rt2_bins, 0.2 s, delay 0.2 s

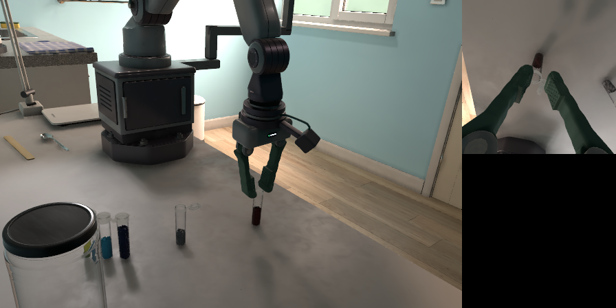R 443 0 84, -8 7 -99, -4 -100 -7, 18. Camera 868 -379 371, -74 55 -38, 58 81 4

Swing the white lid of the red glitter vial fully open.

0 128 127 128 115 130 128 220
